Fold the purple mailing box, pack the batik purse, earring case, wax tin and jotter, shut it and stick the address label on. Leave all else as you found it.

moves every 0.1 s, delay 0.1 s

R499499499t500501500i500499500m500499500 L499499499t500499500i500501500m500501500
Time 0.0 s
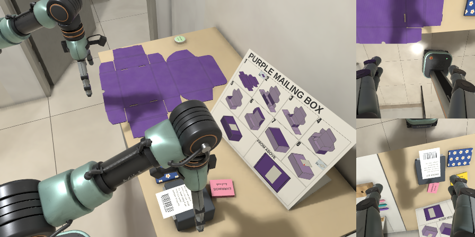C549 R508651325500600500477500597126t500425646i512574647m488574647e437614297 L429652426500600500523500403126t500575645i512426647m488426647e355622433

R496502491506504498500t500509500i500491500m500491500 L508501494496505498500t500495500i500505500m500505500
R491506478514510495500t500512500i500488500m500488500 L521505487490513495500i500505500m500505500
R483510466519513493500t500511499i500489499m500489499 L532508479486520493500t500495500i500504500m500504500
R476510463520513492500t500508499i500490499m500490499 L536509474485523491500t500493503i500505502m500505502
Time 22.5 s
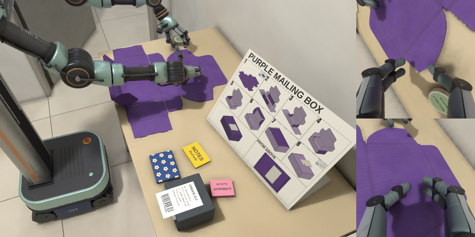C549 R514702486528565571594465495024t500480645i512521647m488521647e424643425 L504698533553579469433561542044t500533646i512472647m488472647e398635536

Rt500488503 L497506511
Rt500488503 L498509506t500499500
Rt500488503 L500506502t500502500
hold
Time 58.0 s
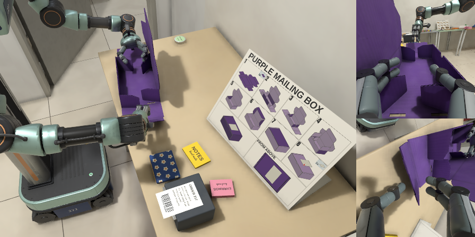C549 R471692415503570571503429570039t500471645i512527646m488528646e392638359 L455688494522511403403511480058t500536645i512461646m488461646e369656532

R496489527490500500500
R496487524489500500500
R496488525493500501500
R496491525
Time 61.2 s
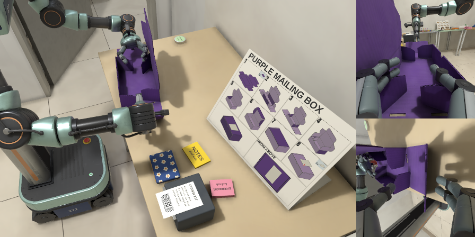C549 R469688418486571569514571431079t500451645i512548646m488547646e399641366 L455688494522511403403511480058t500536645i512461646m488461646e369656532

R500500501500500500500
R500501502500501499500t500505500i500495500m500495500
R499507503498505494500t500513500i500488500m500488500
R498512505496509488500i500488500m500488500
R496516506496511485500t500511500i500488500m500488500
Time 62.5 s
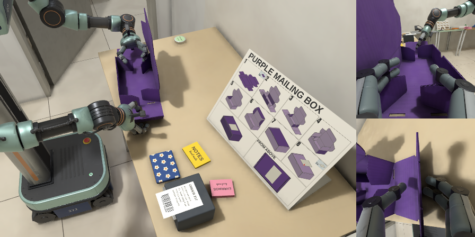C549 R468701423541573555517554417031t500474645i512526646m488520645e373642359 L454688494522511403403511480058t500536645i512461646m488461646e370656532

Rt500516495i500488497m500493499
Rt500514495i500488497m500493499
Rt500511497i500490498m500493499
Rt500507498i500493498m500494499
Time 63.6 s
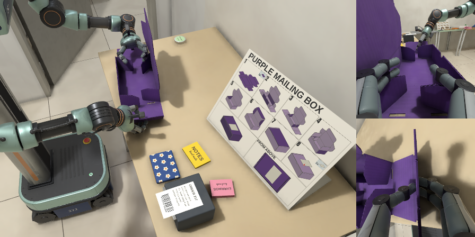C549 R467702423540573556517554417000t500494641i512510644m488510645e373642359 L455688494522511403403511480058t500536645i512461646m488461646e369656532

R500496504497500500500i500491497m500491496
R500489507492500499500t500509496m500490496
R499482511487500497500
R498476515483500496500
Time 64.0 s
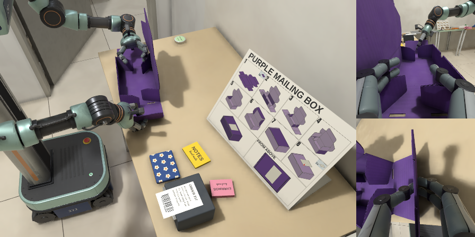C549 R467697424542578545518542411000t500495642i512510645m488511645e373643360 L454688494522511403403510480059t500537645i512461646m488460646e369656532

R498476516483500496500
R499481515485501497500
R499485514488501498500
R499487514489500498500
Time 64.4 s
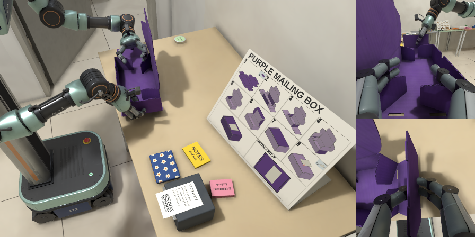C549 R466691428546584530519524405000t500494642i512509645m488511645e371652373 L454688494522511403403510479061t500538645i512461646m488460646e369657532

R499488515488500498500
R498488518487500498500
R498488520487500497500
R498489520487500497500
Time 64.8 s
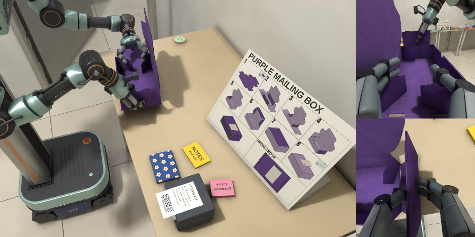C549 R465686434549586515520506402000t500494642i512509644m488511645e368661396 L454688494522511403403511479059t500537645i512461646m488460646e369656532

R500496511t500505498i500496499m500494498
R503506495502500501500t500499500i500499500m500499500
R505511485510500503500t500499500i500502500m500501500
R506509486515500506500t500498500i500503500m500502500
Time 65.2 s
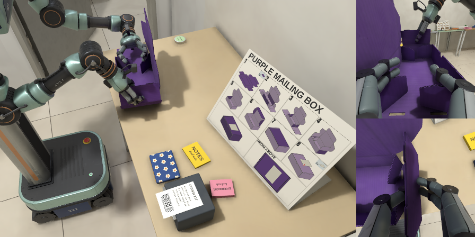C549 R465686433549586515520505402002t500492643i512510645m488513646e368661395 L454688494522510403403511480058t500536645i512461646m488461646e369656532

R505504493516500507500t500497500i500504500m500503500
R504501497516499507500t500489501i500509501m500508500
R503500498516499506500t500480502i500517501m500519500
R503500497516499506500t500473502i500524501m500529499
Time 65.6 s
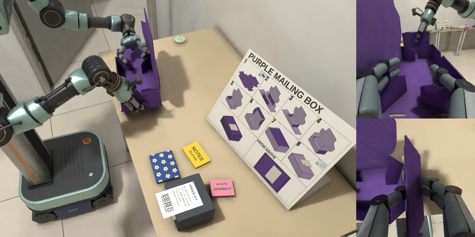C549 R467687431541585534519529406023t500482644i512520646m488523646e376652373 L455688494522511403403511479058t500537645i512461646m488461646e369656532

R503503497515498507500t500493501i500506500m500508500
R503506498515497508500t500493500i500507500m500504500
R503509498515497509500t500489500i500511500m500506500
R504510498515496509500t500479500i500522500m500517500
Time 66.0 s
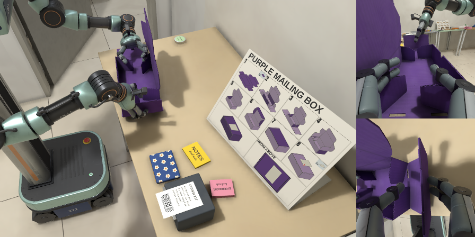C549 R467689430530579553517550415053t500466645i512534646m488537646e380644362 L455688494522511403403511480059t500537645i512461646m488461646e369656532

R504510498515496508500t500479500i500520500m500518500
R504510498515496508500m500512500
R502506507515496509500t500497500i500502500m500501500
R500497526514496508500t500493500i500507500m500506500
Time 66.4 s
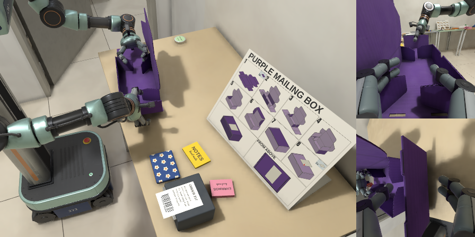C549 R468693430518569570514569429089t500446645i512553646m488553646e384644363 L455688494522511403403511479059t500537645i512461646m488461646e369656532

R498492533511496506500t500485500i500514500m500514500
R498494522t500487500i500514500 L493514501
R499498508502499502500t500492500
Rm500503500
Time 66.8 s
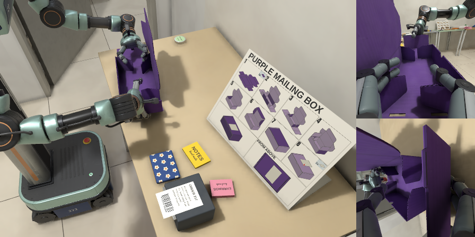C549 R468690439511562578513577437117t500433646i512567647m488567646e386649370 L454688494522511403403511479059t500537645i512461646m488461646e369656532

hold
hold
R504492503503502499500t500496500i500503500m500503500
R507485505508505498500
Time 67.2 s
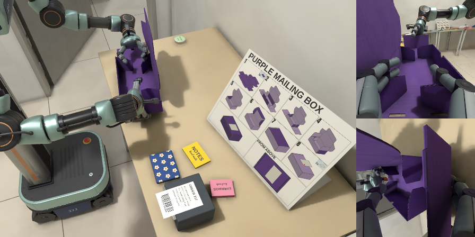C549 R468689440512560579512578438121t500431646i512569647m488569646e386649369 L455688494522511403403511479059t500537645i512461646m488460646e369656532

R508484506510507497500
R506488506510508497500
R506490507511508497500
R505490508511508497500m500499501
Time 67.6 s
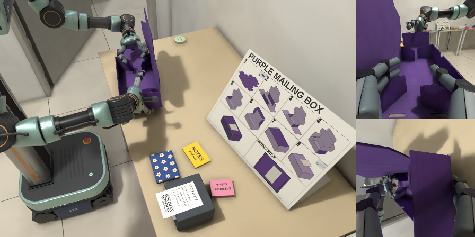C549 R471683442523548585509586449126t500428646i512571647m488572646e383648367 L454688494522511403403511479059t500537645i512461646m488460646e369656532

R506490512513509497500
R505490517514508498500
R503494519511505499500m500495502
R499499519507502500500t500504500i500495500m500495502
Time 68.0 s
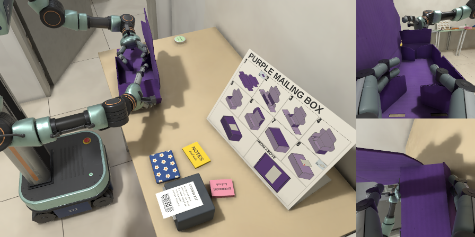C549 R473680448533532589507593464126t500428646i512571647m488576645e380650370 L454688494522511403403511479059t500537645i512461646m488460646e369656532

R499505512504501501500t500512500i500488500m500495502
R500510505i500488500m500496502
R500513501t500508500i500489500
R500514500t500505500i500488500
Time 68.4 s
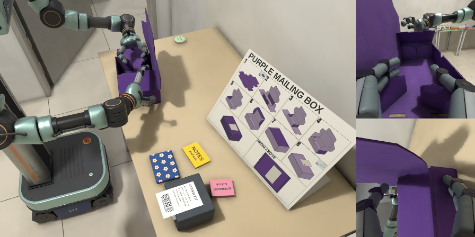C549 R473682449534530589507594466109t500440646i512557647m488574646e379653374 L454688494522511403403511479059t500537645i512461646m488460646e369656532

R500514499t500504500i500488500
R501513499t500504500i500495500
R501508499t500505499i500495500
Rt500505499
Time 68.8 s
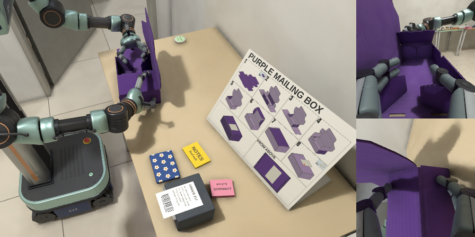C549 R473687448534530589506594467098t500445646i512548647m488572647e379654376 L454688494522511403403511479059t500537645i512461646m488460646e369656532

R500501501t500506500
Rt500506500
Rt500505500
Rt500500501i500499500
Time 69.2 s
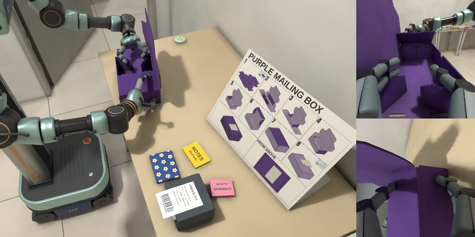C549 R473687448534530589506594466090t500452645i512547647m488572647e379654376 L454688494522511403403511479059t500537645i512461646m488460646e369656532

Rt500506501i500489500m500488503
R500500502497500499500t500520499i500478498m500477505
R499501503493501497500t500529495i500471496m500471504
R499501506490502496500m500476502
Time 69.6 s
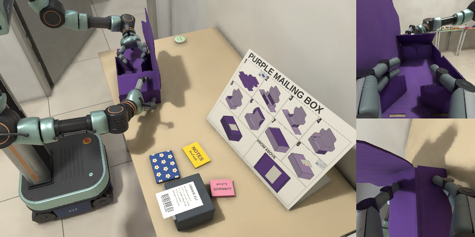C549 R473688448535533588508592462060t500468645i512533646m488558650e378653375 L455688494522511403403511480059t500537645i512461646m488460646e369656532

R499501508489503496500t500511497i500485497m500483499 Li500507500m500512500
R499500509489503496500t500511497i500481497m500479496
R498500509489502496500t500505499i500485498m500486497 Li500498500m500500501
R498501509489502497500t500499500i500490499m500494498
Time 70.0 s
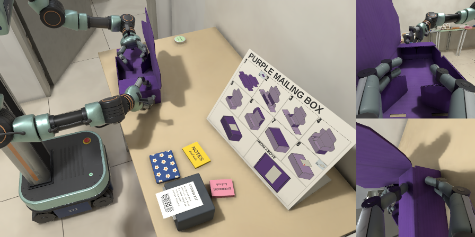C549 R473689448541546579511583446038t500478642i512525645m488543648e375654376 L455688494522511403403511479056t500537645i512466646m488463647e369656532

R498501509490502497500t500494502i500494500m500501499
R498502508489503496500t500491502i500500501m500506499
R498503507488502495500
R499504506488502495500
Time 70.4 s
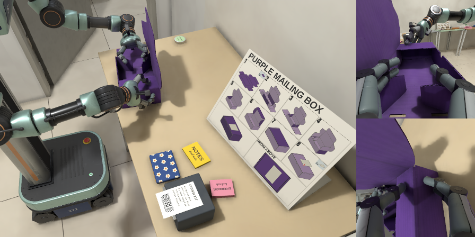C549 R473690450547555569514573433048t500470644i512524646m488546647e372656381 L454688494522511403403511479060t500537645i512461646m488458647e369656532

R499504505488502495500
R499503505488503494500
R499503504488503494500t500504500i500494499m500496500
R500503504487503494500
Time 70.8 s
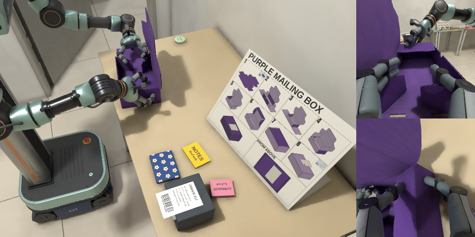C549 R472691451555562556517557420047t500470645i512524646m488545647e367659388 L454688494522511403403511479060t500537645i512461646m488458647e369656532

R500503503487503495500i500493499
R500503503487502494500t500503500i500493499m500497500
R500505502486502493500t500503500i500492499
R501505502486502493500t500503500m500497500
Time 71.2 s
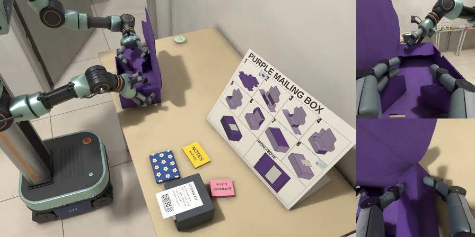C549 R472692451561565544518542411042t500473645i512521646m488542647e362662400 L454688494522511403403511479060t500537645i512461646m488458647e369656532

R501506502486502493500t500504500i500492499m500497500
R502506502486502493500t500505499i500492498m500496499
R502507502485502493500t500505499i500491498m500496500
R500510500485501494500t500506499i500490498m500495500
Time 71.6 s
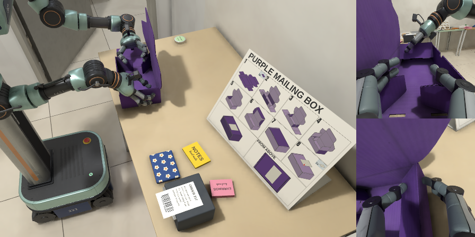C549 R473694451570566527519520404033t500477644i512518646m488538646e357662412 L454688494522511403403511479060t500537645i512461646m488458647e369656532

R498514496484500495500t500506499i500490498m500495500
R497515495487500498500t500506499i500489497m500495499
Rt500507498i500489497m500495499
R498507498497500501500t500509498m500495500
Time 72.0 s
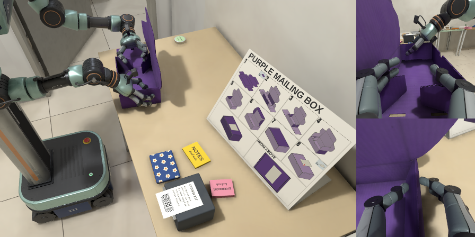C549 R473696450573566519519506402027t500479644i512514646m488532646e353661419 L454688494522510403403511479060t500537645i512461646m488459647e369656532

Rt500510497i500489497m500495499
R498507499t500511497
Rt500512496i500489496m500497499
Rt500512496i500488496m500497500
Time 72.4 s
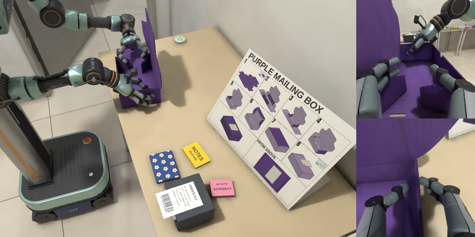C549 R472696450573566518519506402023t500480644i512513646m488528645e353661420 L454688494522511403403511479060t500537645i512461646m488459647e369656532

Rt500512496i500487495
Rt500513496i500486495m500498500
Rt500514495i500485494m500498499
R499510499m500498500
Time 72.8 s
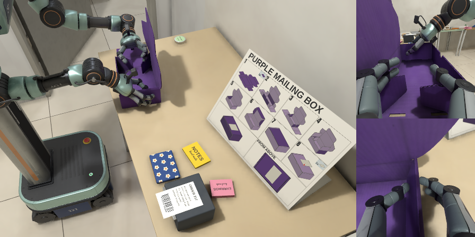C549 R472696450573566518519506402021t500481644i512513646m488525645e353661420 L454688494522511403403511479060t500537645i512461646m488459647e369656532

R499513499499499502500t500515494i500484494m500497500
R499516499499498502500t500515494
R499518499499498502500t500513495m500499500
R499518499t500511496i500486495m500501500
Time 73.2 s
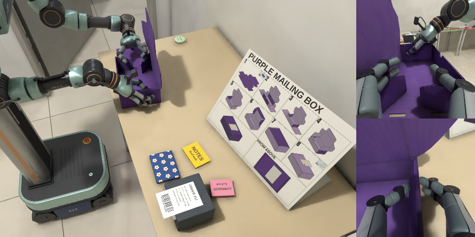C549 R473698450574565519521506402016t500485642i512513646m488523645e354661418 L454688494522511403403511479059t500536645i512461646m488459647e369656532

R499518500t500509497i500487495m500502500
R499519500t500508497
R499521500t500511497i500484495m500498500
R498525500
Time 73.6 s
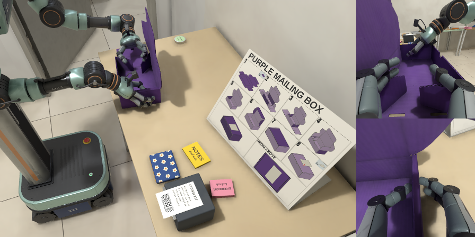C549 R473699449573566519520505402014t500487642i512513646m488524645e354661418 L454688494522511403403511479059t500536645i512461646m488459647e370656532

R498528500
R499527500t500506498
Ri500484495
Rt500504498
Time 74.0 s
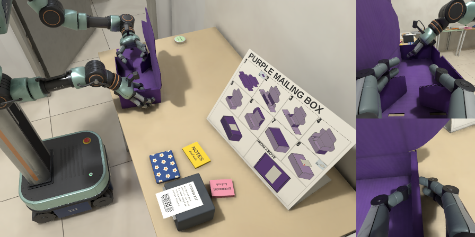C549 R472701449571569517519505402009t500491642i512512647m488522645e356661419 L454688494522510403403511479059t500536645i512461646m488458647e370656532

hold
hold
R501524498t500507497i500482493m500498499
R501525496t500516491i500475488m500490497
Rt500518489i500473487m500488496
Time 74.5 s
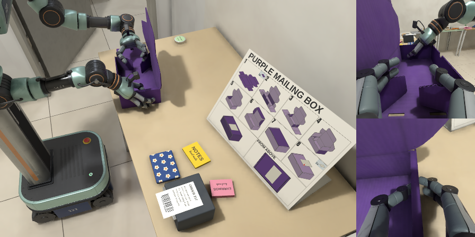C549 R472701449570569517519505402008t500491642i512512647m488520644e356661419 L454688495522510403403511479059t500536645i512461646m488458647e369656532

Rt500522488i500470486m500488496
R501525497
Rt500522488
hold
R501525497i500470485
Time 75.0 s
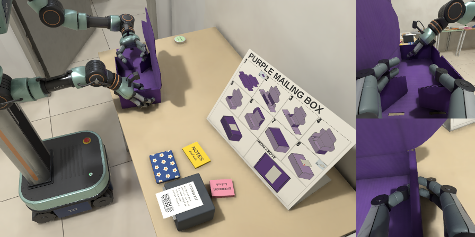C549 R472701449570569516518505402003t500491642i512511647m488513642e356661419 L454688495522510403403511479058t500535645i512461646m488459647e370656532

R502526495
R502527493
hold
hold
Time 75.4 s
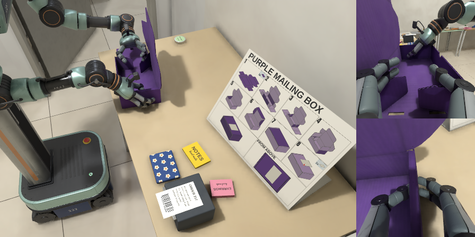C549 R472701449570569516518505402003t500491642i512510647m488512642e356662418 L453687495522510403403511479058t500535645i512461646m488459647e370656532

hold
R501516499499496496500t500515493i500482493m500496499
R500506503498497496500t500503499i500497499m500499500
R500497503498497495500t500499500i500501500m500501500
